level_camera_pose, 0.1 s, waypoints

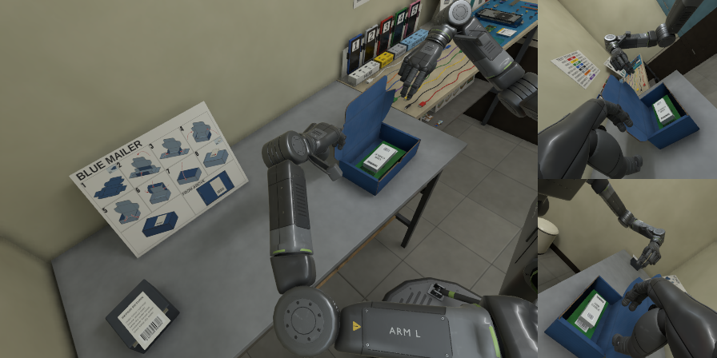R 348 568 762, -30 94 -16, -62 -32 -71, 45, tips 15 17 124, 24 77 125, 6 77 125, -10 40 66, -21 39 60. L 82 568 539, 17 94 30, -62 34 -70, 45, tips 15 -17 124, 24 -77 125, 6 -77 125, -10 -40 66, -21 -39 60. Base. Camera 1575, -11 76 64, 99 14 0
R587642440470594484438468429045t500500500i500500500m500500500r500500500l500500500 L520642385517594530438534430045t500500500i500500500m500500500r500500500l500500500 B500500500

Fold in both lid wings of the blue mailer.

R586641443468593481452467419045 L523640391520593531426535443044t500501500l499500500
